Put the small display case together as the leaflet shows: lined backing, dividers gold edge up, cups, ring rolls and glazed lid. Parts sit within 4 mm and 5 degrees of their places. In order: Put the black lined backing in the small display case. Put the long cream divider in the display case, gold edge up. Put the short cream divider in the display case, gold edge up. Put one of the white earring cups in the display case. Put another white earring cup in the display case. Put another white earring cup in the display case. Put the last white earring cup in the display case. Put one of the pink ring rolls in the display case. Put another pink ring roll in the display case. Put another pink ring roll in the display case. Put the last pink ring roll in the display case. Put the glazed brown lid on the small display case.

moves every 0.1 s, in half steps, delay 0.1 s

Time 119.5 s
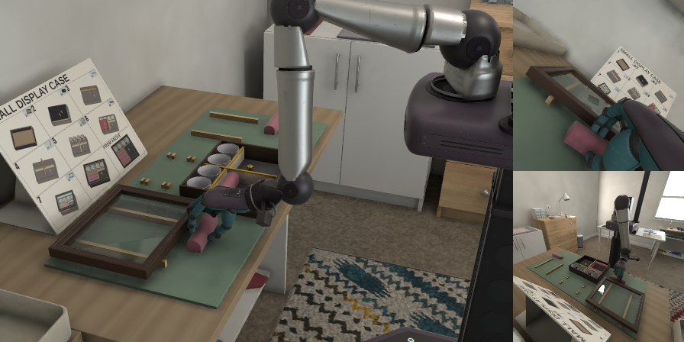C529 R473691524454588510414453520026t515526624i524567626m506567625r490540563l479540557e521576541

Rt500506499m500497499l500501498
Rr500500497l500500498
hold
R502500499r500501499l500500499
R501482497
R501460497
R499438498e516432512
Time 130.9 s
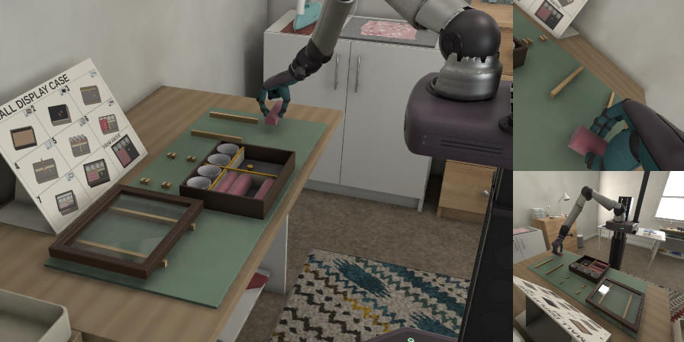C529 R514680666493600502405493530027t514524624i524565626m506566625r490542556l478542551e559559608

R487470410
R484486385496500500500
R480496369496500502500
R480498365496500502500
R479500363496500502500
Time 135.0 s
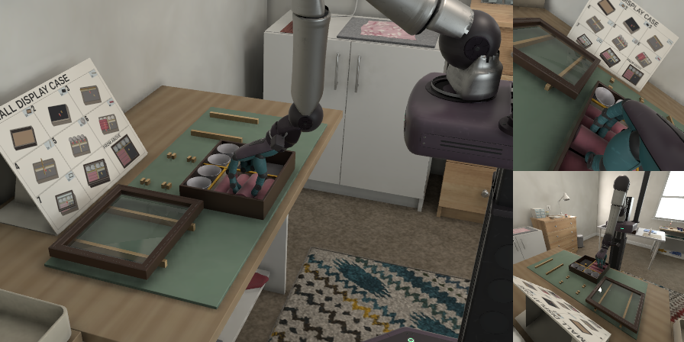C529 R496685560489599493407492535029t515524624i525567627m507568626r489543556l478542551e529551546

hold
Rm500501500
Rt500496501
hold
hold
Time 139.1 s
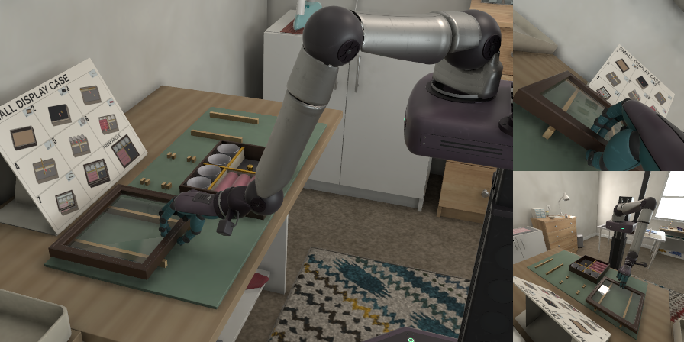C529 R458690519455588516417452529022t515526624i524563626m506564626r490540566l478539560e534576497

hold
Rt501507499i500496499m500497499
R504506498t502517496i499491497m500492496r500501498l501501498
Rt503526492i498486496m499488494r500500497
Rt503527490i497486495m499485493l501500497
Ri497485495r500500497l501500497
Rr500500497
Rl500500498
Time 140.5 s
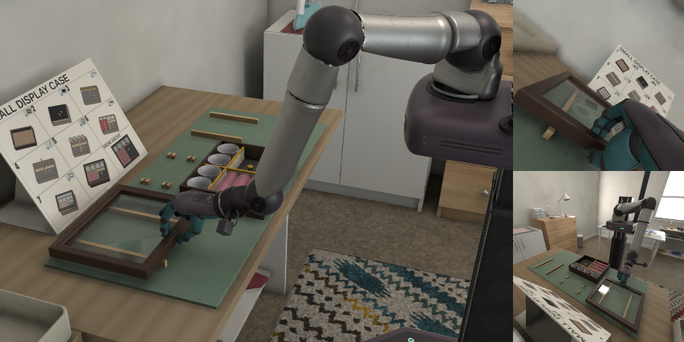C529 R458690519456588516417453529017t515530624i523562626m507563626r490541558l478541553e534576497

R502468499e512460497
R499450498e516446497
R501442497r500502499e519442498
R504440500e520440500
R512446508502500504500
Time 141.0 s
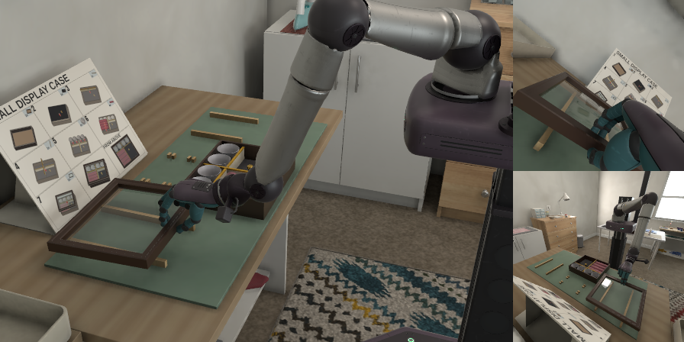C529 R458680519456589516416454529017t514530624i523562626m507563626r490543556l478541551e536567497

R532460528
R556476548502500505500
R575488567503500507500
R589496579504500509500
R595500583504500509500
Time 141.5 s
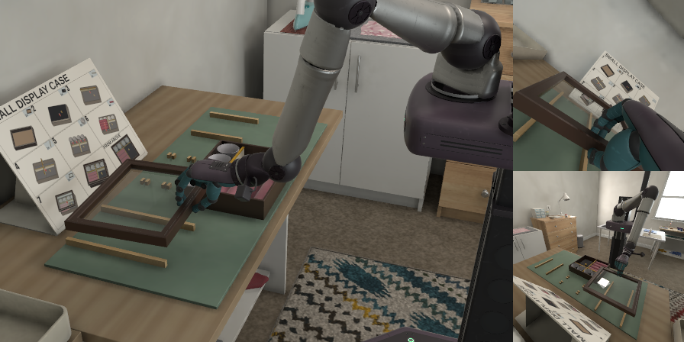C529 R470674530453587517418450529017t514530624i523562626m507563626r490543556l478541551e537561499

R598502584504500509500
R596502585504500509500
R596502585504500509500
R596502585504500509500e478544514
R598502584504500509500e474552516
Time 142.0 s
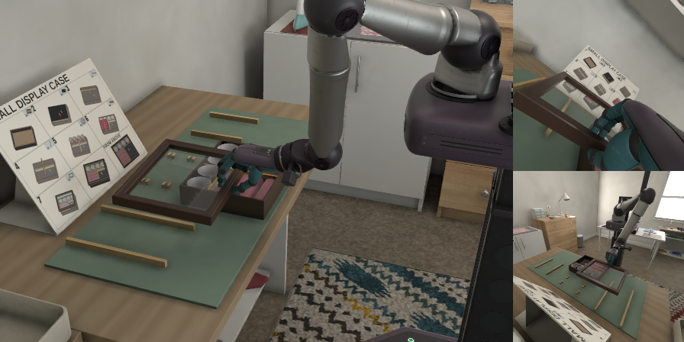C529 R491674549449584519421445527017t514530624i523562626m507563626r490543556l478541551e533567503

R597502582506500508500t505525491e473564518
R596502585505500507500e470574531
R595504583506500508500e467584534
R592504580504500509500
R576506565
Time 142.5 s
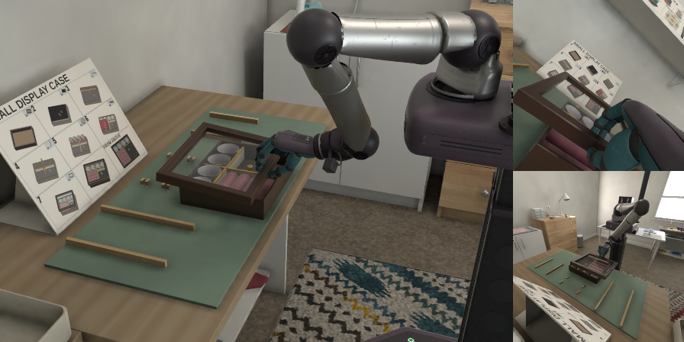C529 R512675567444580522424440525017t515530624i523562626m507563626r490543556l478541551e526585510

R558508547502500505500
R533506525
R516504511
hold
hold
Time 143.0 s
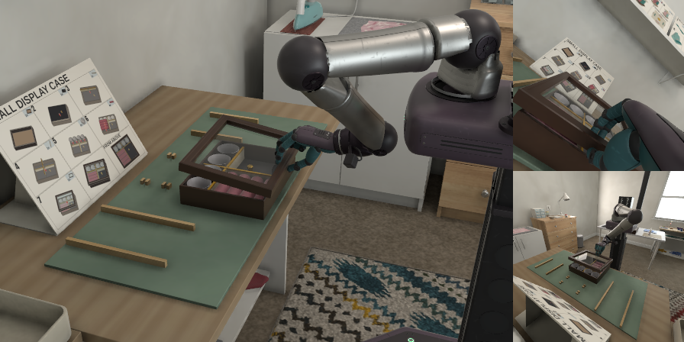C529 R520675574443579522425439525017t515530624i523562626m507563626r490543556l478541551e524594515

hold
R499514498
R498526496501502502500
R498532496
R501526497
R499520498
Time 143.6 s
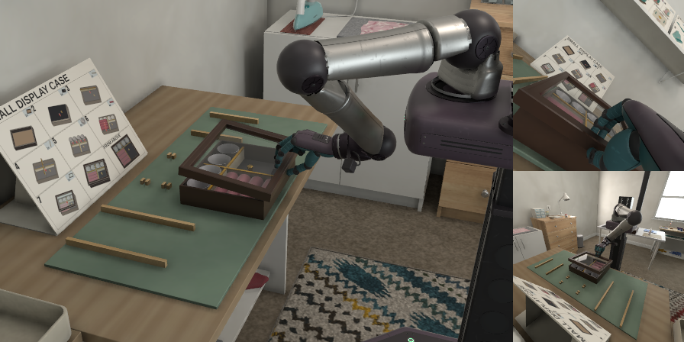C529 R519680574443579523425439525017t515530624i523562626m507563626r490543556l478541551e524598516

R497514499
R494510501
R490504502
R490502502e501492493
R488502503t503524491
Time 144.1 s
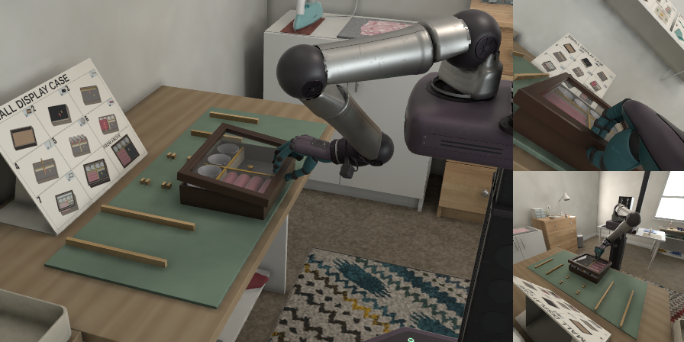C529 R518682574443579523425439525017t515530624i523562626m507563626r490543556l478541551e524598516

R493502503
R498502505500500500500
R501502506499500498500
R501502506499500498500
R500500504498500496500
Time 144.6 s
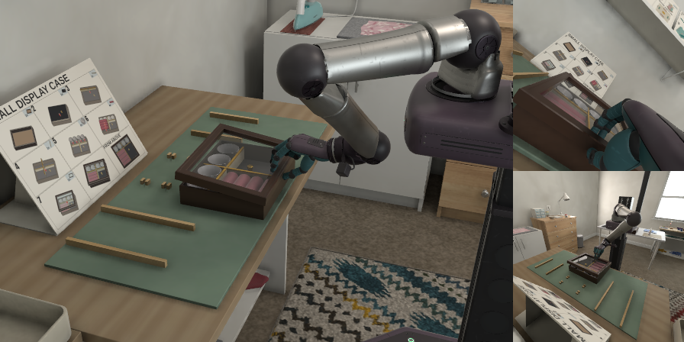C529 R517682576445580522424440526018t515530624i523562626m507562626r490543556l478541551e523598517

R501500502498500495500
R500500500497500493500
R500500500495500493500
R500500500495500493500
R498500501497500493500
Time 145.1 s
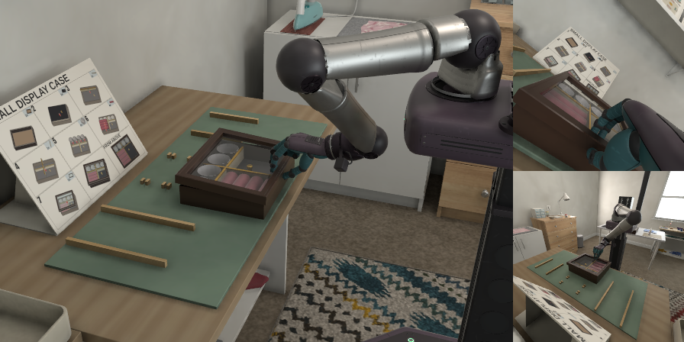C529 R517682576449584519421445527017t515530624i523562626m507562626r490543556l478541551e523595517

R497500499497500493500
R497502499497500493500
R499502498498500495500
R499502498498500495500
hold
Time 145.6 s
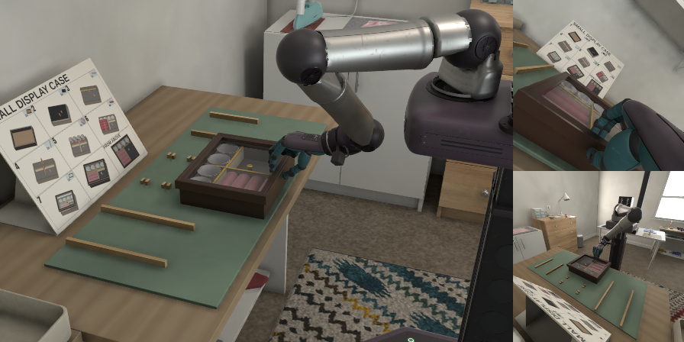C529 R516682577454587517418451529017t515530624i523562626m507562626r490543556l478541551e523591516

R501502497499500498500
hold
hold
R501504497499500498500t502519494i499489496m499489495
Rt501506499i500496499m500496499
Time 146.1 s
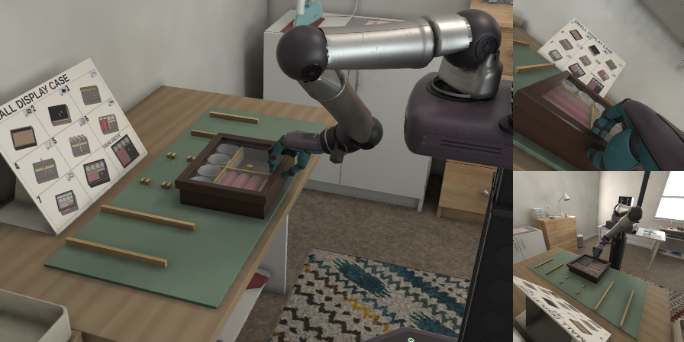C529 R516682577456588516417453529017t514530624i523562626m507562626r490543556l478541551e523590516

Rt500499500i500501500m500501500
Rt500497500i499503500m500503500
Rt500495500i499505500m500505500
Rt500491500i500511499m500511499r500498504l500500503
Rt501493500i500509499m500511499l500499503
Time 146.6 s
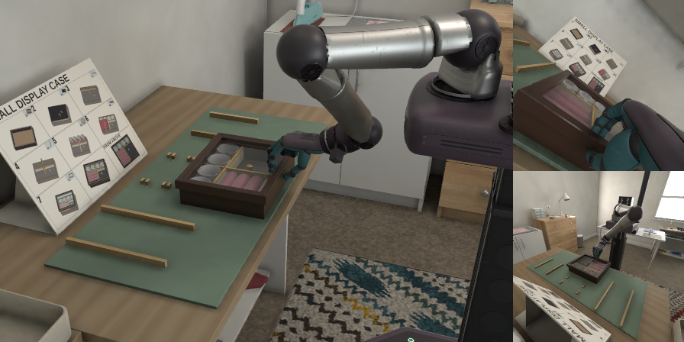C529 R516683577457589516416454530029t514524624i523568626m507568626r490543556l478541551e523590516

Rt501497500i501505500m500505500r500498507l501498506
R501498497t500496500i501505500m500504500r500500504l500499504
R501484497t500489500i501511500m500510500r500500503l500500503
R501466497r500500502l500500502
R501442497498500496500
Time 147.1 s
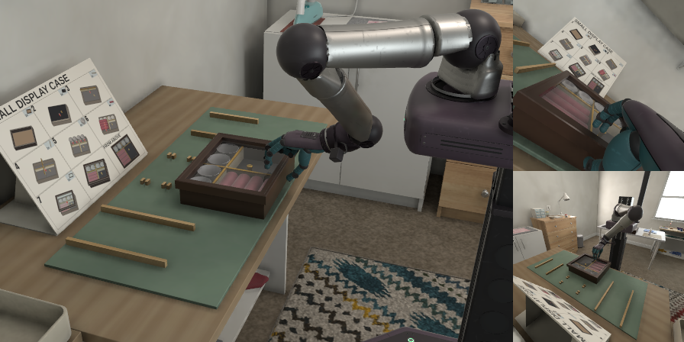C529 R516680577457589516416454530055t515512624i524582625m507582625r490541563l478540557e523587516

R501426497499500492500r500500502e520402480
R499416498494498481500l501500501e534368478
R501418497490498472500r500500502e550348480
R504432498489498470500r500499501e553352492
R505450498491498475500l500499501
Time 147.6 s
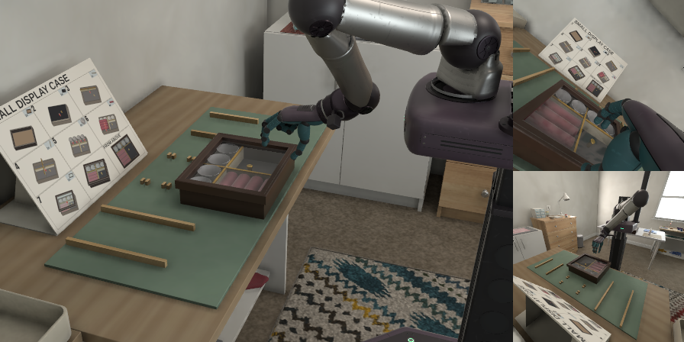C529 R517663576470595510410468531060t515509624i524584625m507585625r490541566l479540559e530562513

R505472498
hold
hold
hold
hold
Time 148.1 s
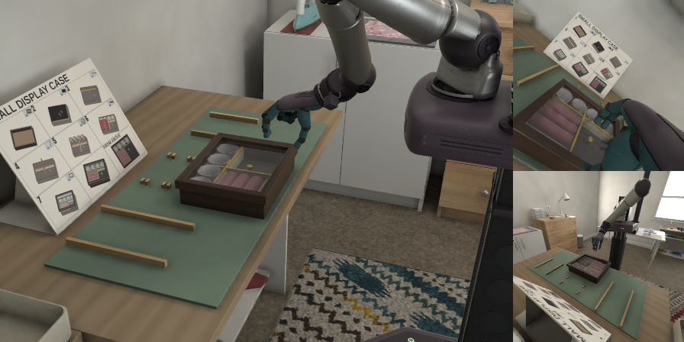C529 R518660576475597508408474531060t515509624i524584625m507585625r490540566l479539560e534554513

hold
hold
hold
hold
hold
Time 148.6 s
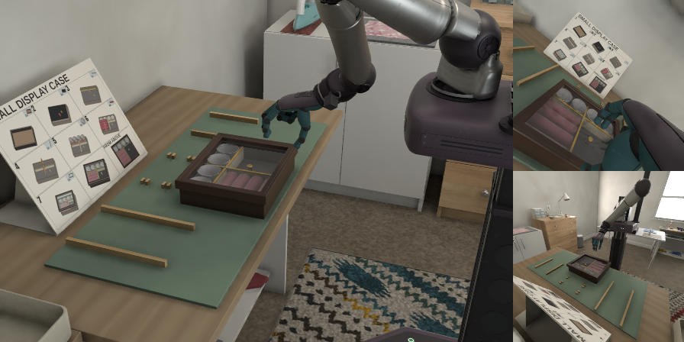C529 R518660576475597508408474531060t515509624i524584625m507585625r490540566l479539560e534554513

hold
hold
hold
hold
hold
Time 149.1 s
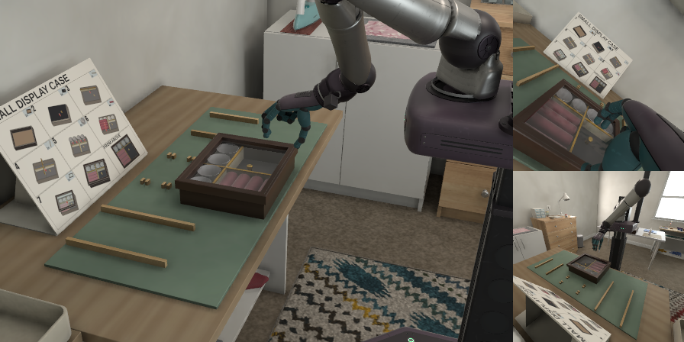C529 R518660576475597508408474531060t515509624i524584625m507585625r490540566l479539560e534554513

done
